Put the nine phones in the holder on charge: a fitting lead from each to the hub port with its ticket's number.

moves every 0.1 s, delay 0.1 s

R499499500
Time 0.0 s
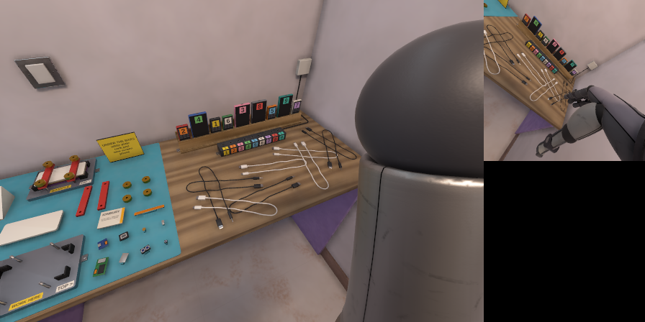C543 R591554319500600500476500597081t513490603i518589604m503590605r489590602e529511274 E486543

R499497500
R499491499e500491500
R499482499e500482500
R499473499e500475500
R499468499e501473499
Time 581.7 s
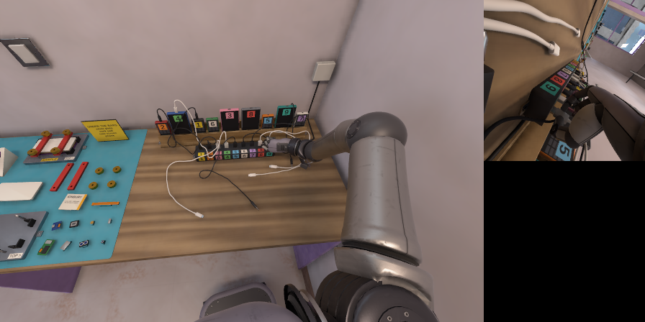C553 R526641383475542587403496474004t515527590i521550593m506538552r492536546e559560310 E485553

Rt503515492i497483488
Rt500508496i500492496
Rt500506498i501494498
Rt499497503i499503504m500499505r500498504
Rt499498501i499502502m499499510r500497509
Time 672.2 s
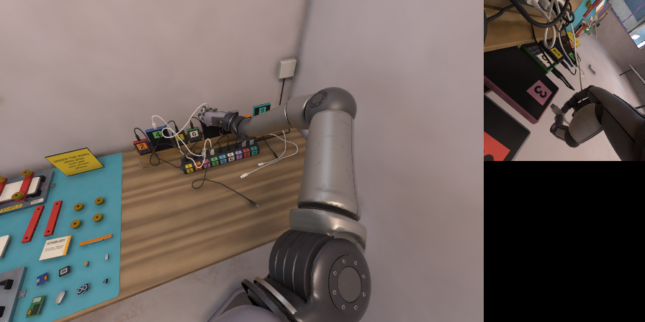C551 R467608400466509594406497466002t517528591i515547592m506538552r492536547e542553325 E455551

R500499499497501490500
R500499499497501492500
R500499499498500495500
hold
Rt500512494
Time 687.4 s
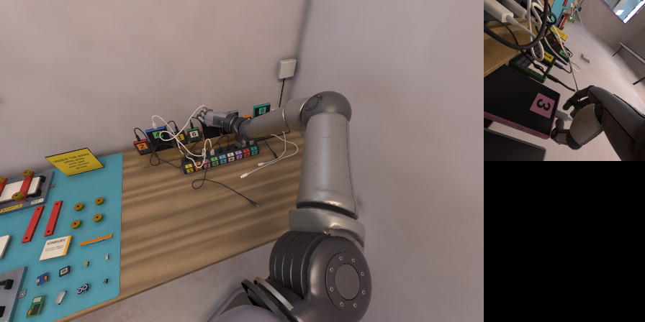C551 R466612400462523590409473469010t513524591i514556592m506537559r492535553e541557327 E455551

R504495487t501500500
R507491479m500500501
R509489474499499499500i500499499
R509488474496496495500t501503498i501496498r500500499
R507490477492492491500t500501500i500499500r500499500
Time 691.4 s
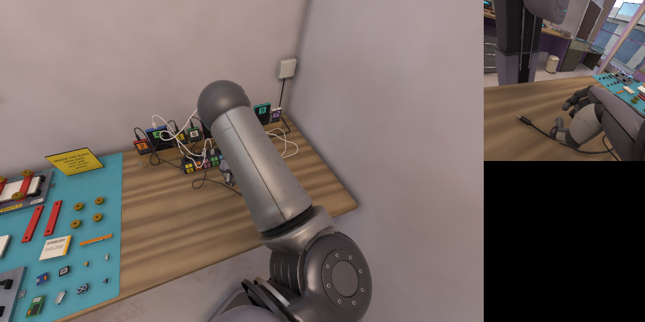C551 R496633337535588468439495421008t515525591i515554592m505537563r492534555e491547318 E455551

R499499499
R496499498 B500499499
R493499497500499501500 B499498496
R489499495500498501500 B499496492
R485499494500497500500 B498494489
R480499492500497500500 B498492487
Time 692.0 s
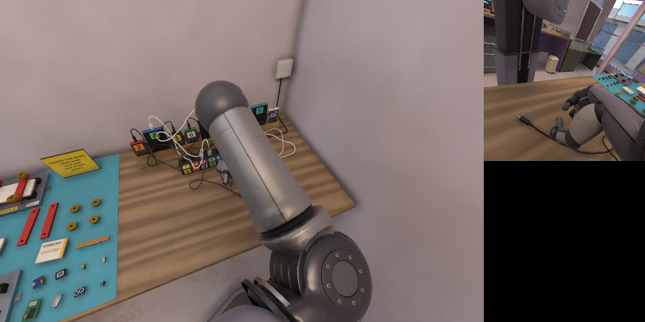C551 R493633336535588468441495420008t515525591i515554592m505537563r492534555e490547317 E455551

R475499491500497500500 B497490485
R471499489500496500500 B497489483
R469499488501495500500 B497489481
R467499486501495500500 B497488479
R464500485500495500500 B496487478
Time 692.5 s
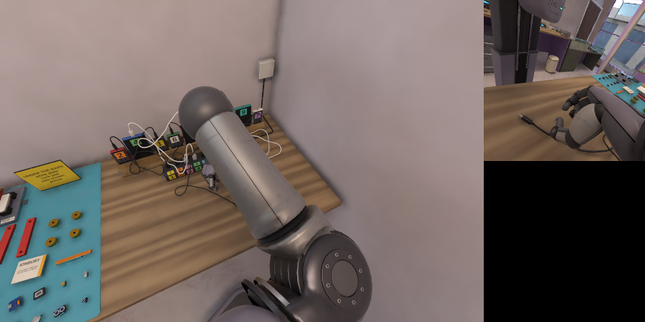C551 R480633332537588471446495416008t515525591i515554592m505537563r492534555e483547312 E455551

R464500484500495500500 B496487478
R464499483500495500500 B496487477
R464499482500494500500 B496487477
R465499482500494501500 B496487478
R467499483500495500500 B496487480
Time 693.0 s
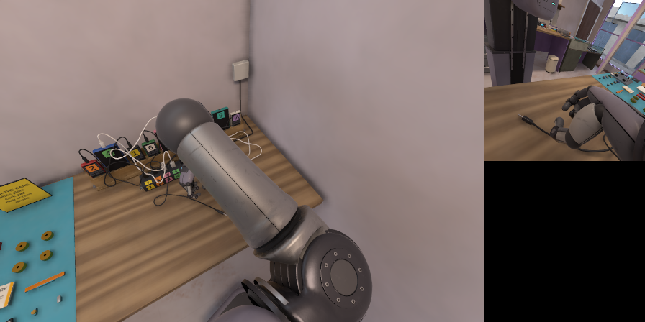C551 R466633326539588474453495412008t515525591i515554592m505537563r492534555e475549307 E455551

R469499483500496500500 B497488481
R472499484500496500500 B497490482
R475499485500496501500 B497491484
R479499486500496500500 B498492487
R483499489e496503496 B499494490
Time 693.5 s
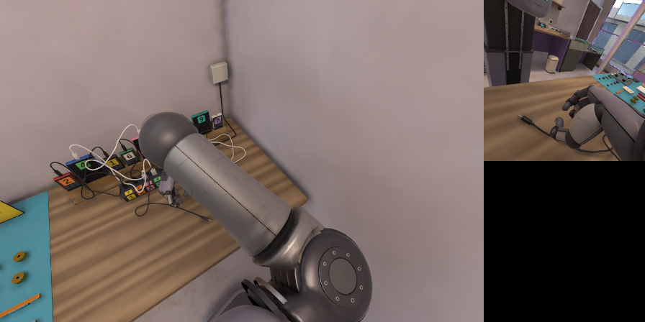C551 R454633319541588477459495409008t515525591i515554592m505537563r492534555e470551302 E455551

R487500492500498500500 B499496493
R491500494 B499497495
hold
hold
hold
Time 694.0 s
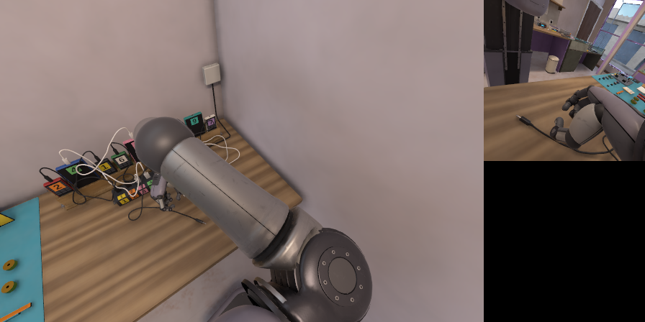C551 R449634317541588477461495408008t515525591i515554592m505537563r492534555e469552301 E455551

E503500
E521501
E551503
E581506
E598508
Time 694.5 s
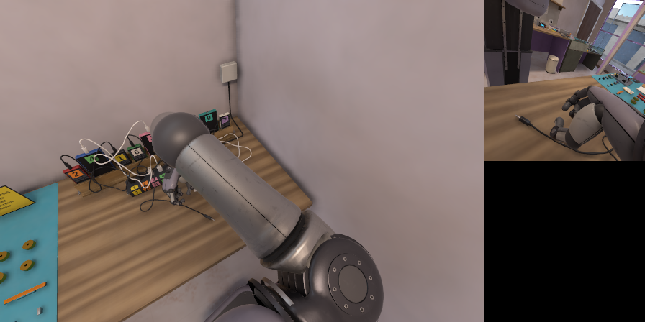C552 R465633324537588471446495416008t515525591i515554592m505537563r492534555e482552305 E465552

E593507
E568505
hold
hold
hold
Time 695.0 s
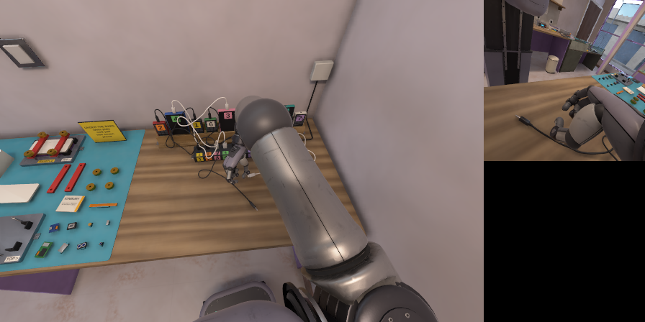C553 R499633331525588460421495439008t515525591i515554592m505537563r492534555e509552307 E485553

hold
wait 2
R500501498
R505509493
R510519487
R513525482
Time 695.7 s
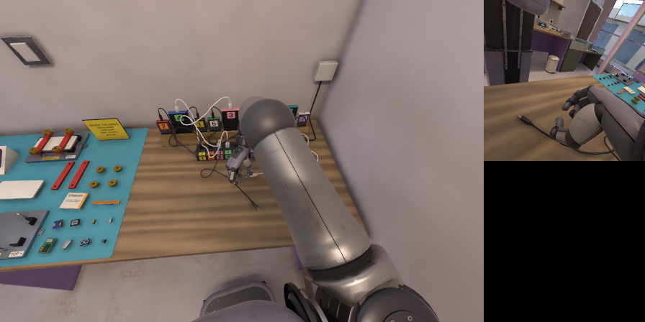C553 R501636329525588460420495440008t515525591i515554592m505537563r492534555e510552307 E485553

R514527481
R514528481
R514528481
R513526483
R511523486
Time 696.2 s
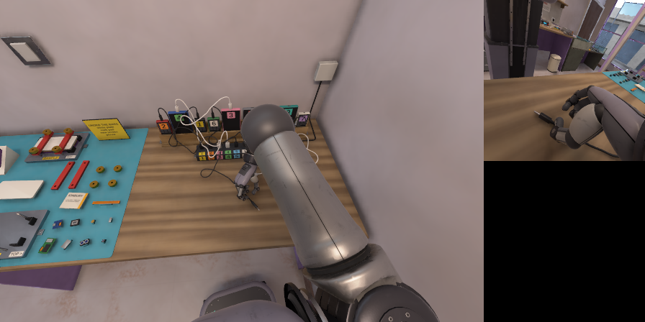C553 R508648321524588460420495440008t515525591i515554592m505537563r492534555e510556308 E485553

R506518491
R502513495
R500508498
R499504499
R500502499
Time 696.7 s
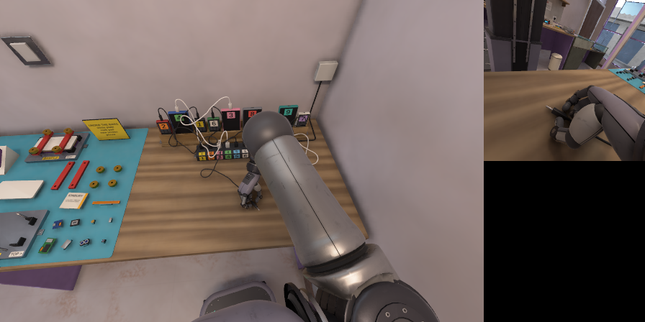C553 R509654319525588460421495440008t515525591i515554592m505537563r492534555e511560309 E485553

hold
Rt500504500i500496500
Ri500495500
R499500499i500495500
R499500499t499502500i500495500
Ri501495499
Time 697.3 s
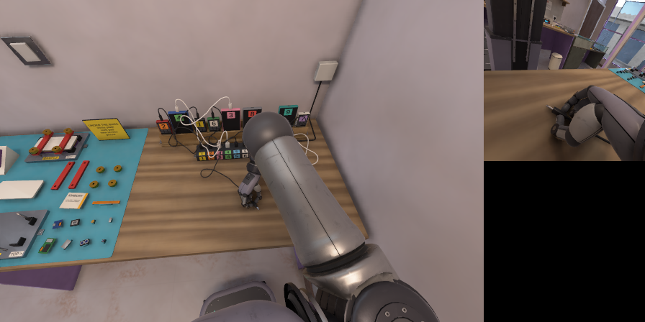C553 R509654319525588460420495440002t515528590i515549592m505537563r492534555e511560309 E485553

Rt499500500i500499499
Rt501507496i502491494m500500499r500500499
Rt502517490i504483488m500500497r500500498
R499499499t502520487i504481486r500500497
R500495499t501516490i503485490m500500497
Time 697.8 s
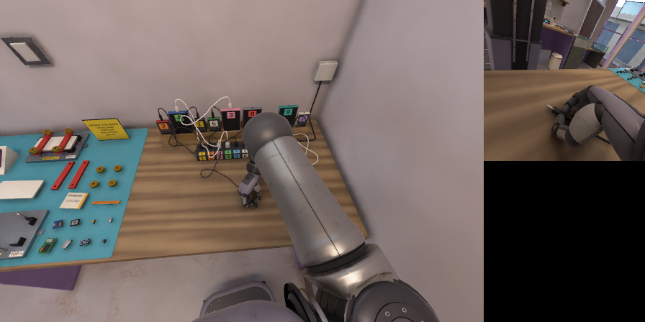C553 R509654319525588460420495440000t515530589i516546591m505537560r492534553e511560309 E485553

R500490499t501513493i502488493m500500497r500500498
R500484499t501511494i502490494r500500498
R499480499m500500497r500500498e501484498
R499483499i502489494r500500498
hold
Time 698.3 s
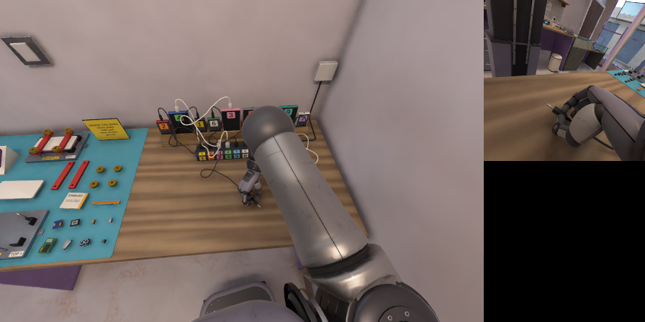C553 R509648319524588460420495440000t515530590i516546591m505537556r492534550e511555308 E485553

Rm500500498r500501498
hold
hold
Rt502511494m500501499r500501499
hold
R501500499
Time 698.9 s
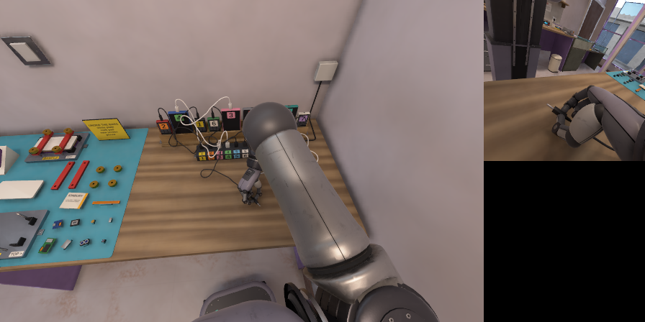C553 R509648319525588460420495440000t515530590i516546591m505537553r492535548e511554308 E485553

hold
hold
hold
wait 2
R500497499506501503500
R500495499511502506500
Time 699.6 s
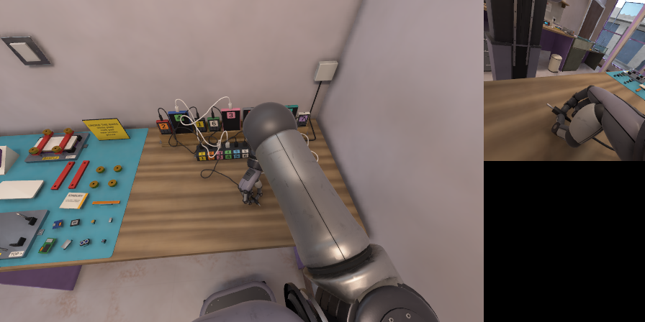C553 R510648319524588460420495440000t515530590i516546591m505538553r492536547e511553308 E485553

R500493500515502508500
R500492500516503509500
R500491501516503509500
R501490501516503510500
R501490502516502509500
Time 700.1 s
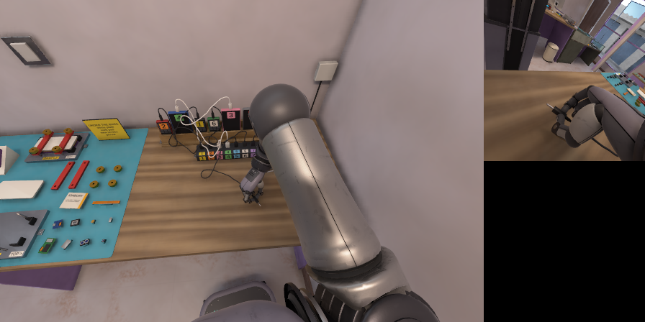C553 R509645320511597480419498442000t515530590i516546591m505538553r492536547e515541305 E485553

R501488502516502509500
R501487503516502509500e524475493
R502486503516503510500
R502486504516503510500
R502485504516503509500
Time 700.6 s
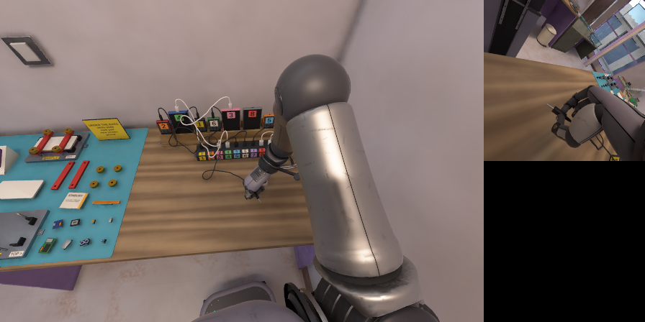C553 R510641322498600502417500444000t515530590i516546591m505538553r492536547e523532303 E485553

R502484505516502509500
R502484505516502509500
R503483506516503509500
R503483507515503509500
R503482507515503510500
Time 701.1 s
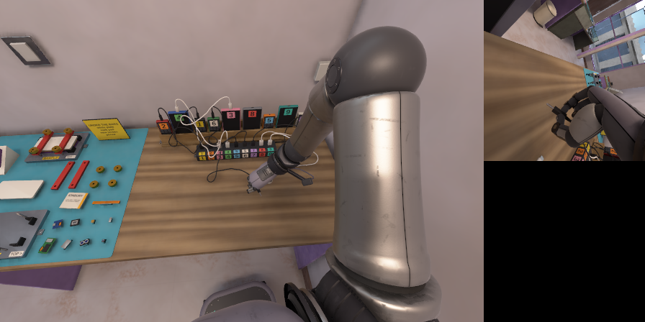C553 R511633326483594529414501449000t515530590i516546591m505538553r492536547e539523298 E485553

R503482508516502510500
R503482509516503509500
R504481511515504508500
R506478517514507507500e534496485
R509474525513509505500e528495484
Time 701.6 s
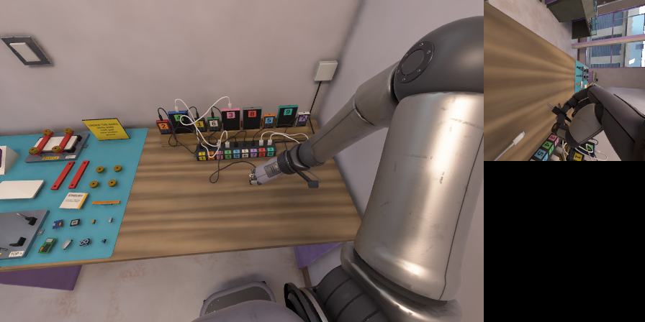C553 R512625331473581551412500453000t515530590i516546591m505538553r492536547e555521292 E485553

R512469535512510505500e520494485
R515467544511511504500e513495488
R516468550511511504500
R517472554511512504500
R515480554512512504500
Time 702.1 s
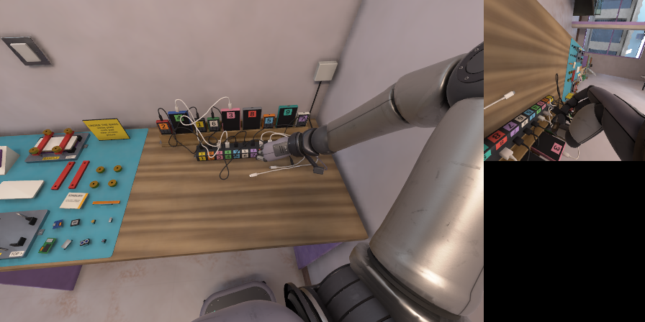C553 R518613347476570567406501466000t515530590i516546591m505538553r492536547e561519288 E485553

R513488553513512504500t502513492m500500499r500501499
R511495552514511503500t502516491i503487492
R510499553514511503500t502518489i503484490
R509501553514512503500t503520486i504482487
R508503554515512502500t503522484i505480484e507534520
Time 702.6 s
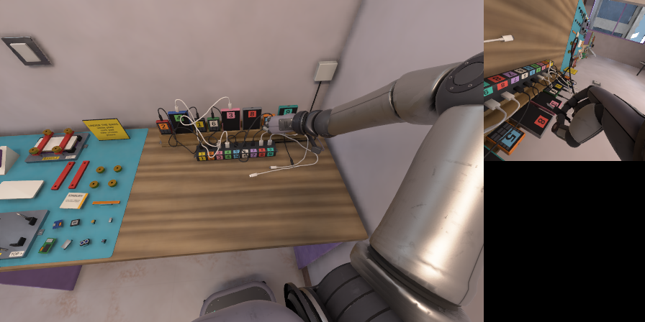C553 R524607374487553584401500485000t516530590i516546592m505538552r492537547e565529294 E485553

R505505554514510502500t503523482i505479482
R503507554513508502500
R499510547511505501500
R496513537509502501500t504523482
R495513523
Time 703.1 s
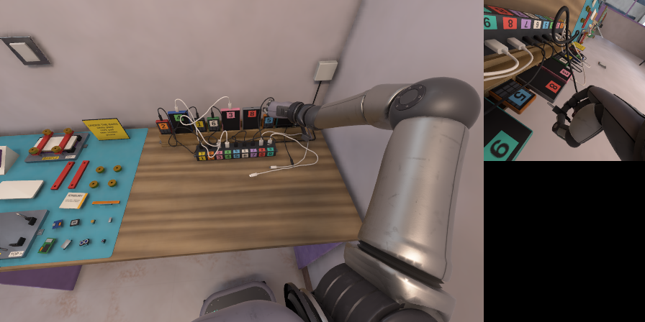C553 R527610398497536593400499497000t516531590i516546592m505538552r492537547e562544305 E485553

R496510513
R498505505t503521484i505480484
Rt502517488i504483488m500501499
Rt501513491i503487492r499501499
Rt500510493i502490494
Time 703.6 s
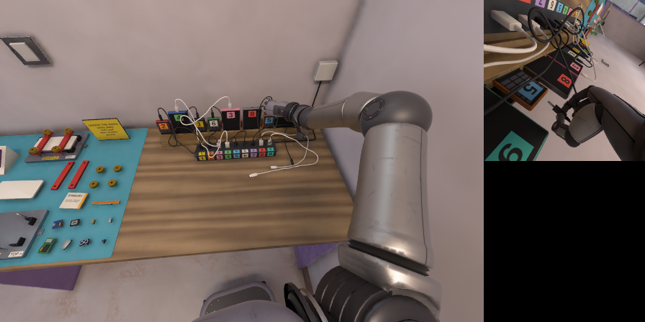C553 R526613403497533594400498497000t517531590i516546592m505538552r492537546e559549307 E485553

hold
Rm500500501r500499500
Rt500513494i502487492
R499499499
R499500499501500500500
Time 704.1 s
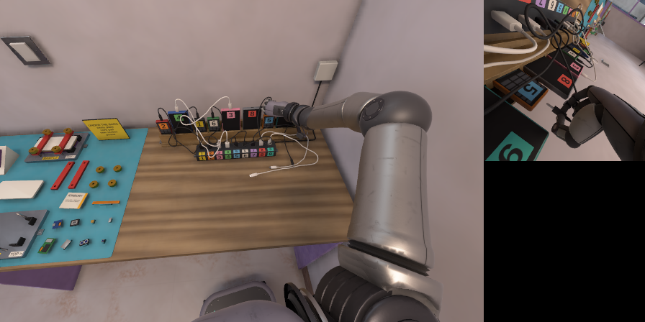C553 R526613403497533594400498497000t515530590i516545592m505539552r491536546e559549307 E485553

R499502499502500500500
R499503499
R499504499502500500500
R499503499502500500500
R499503499502500500500
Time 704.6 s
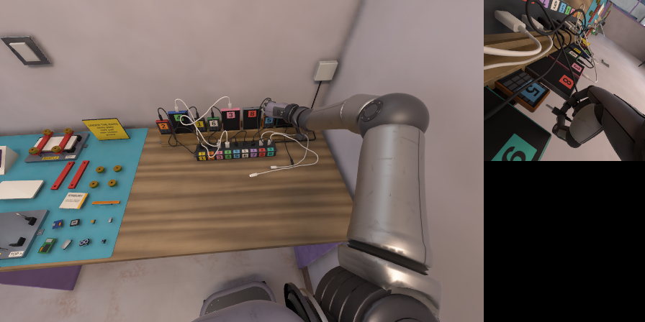C553 R526614403497531595400498497000t514530590i516545592m505539552r491536546e559550308 E485553

hold
hold
hold
hold
hold
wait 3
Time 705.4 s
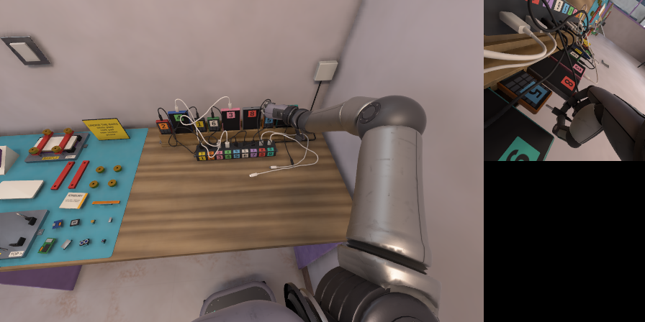C553 R526615403497530595400498497000t514530590i516545592m505539552r491536546e559551308 E485553

hold
hold
hold
hold
hold
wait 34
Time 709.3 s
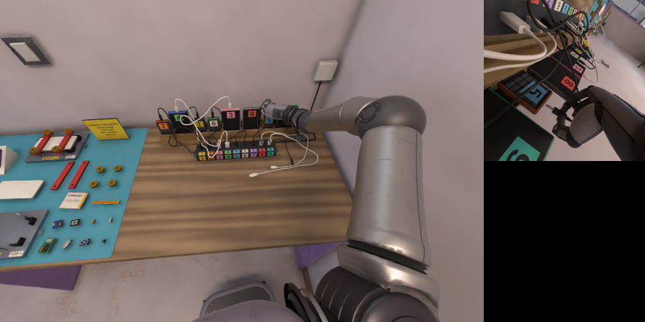C553 R526615403497530595400498497000t514530590i516545592m505539552r491536546e559551308 E485553

hold
hold
hold
hold
hold
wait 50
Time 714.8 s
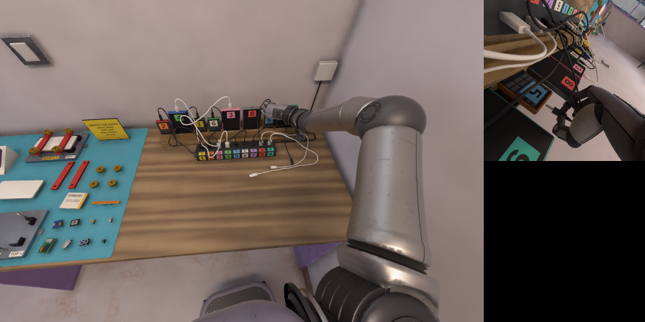C553 R526615403497530595400498497000t514530590i516545592m505539552r491536546e559551308 E485553

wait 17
R499499499501500504500
R499500499502500507500
R500500499502500509500
R500500499502500508500
hold
hold
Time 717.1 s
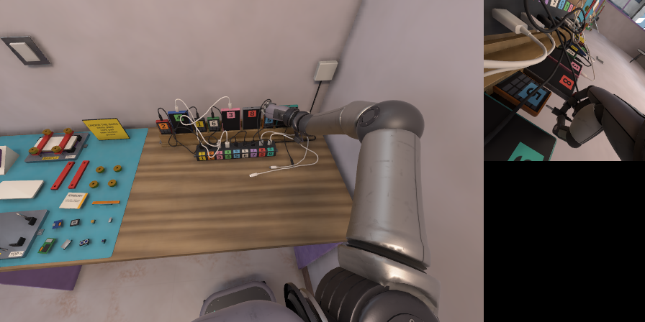C553 R526616403494527596401488497000t514530590i516545592m505539552r491536546e561554308 E485553

hold
hold
hold
hold
hold
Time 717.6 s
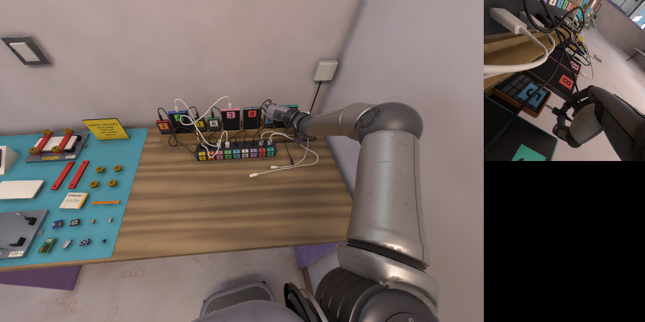C553 R526616403494527596401488497000t514530590i516545592m505539552r491536546e561554308 E485553

hold
hold
hold
hold
hold
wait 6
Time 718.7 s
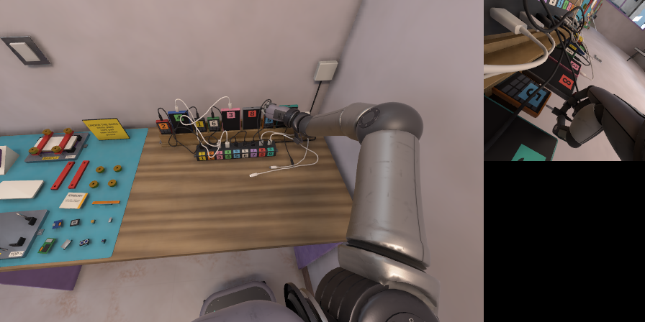C553 R526616403494527596401488497000t514530590i516545592m505539552r491536546e561554308 E485553

hold
hold
hold
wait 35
R499500499
R499501499
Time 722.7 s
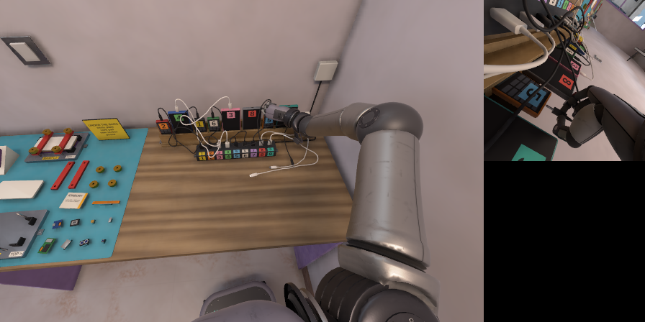C553 R526616403494527596401488497000t514530590i516545592m505539552r491536546e561554308 E485553

R499502499
R499502499
R499502499
hold
hold
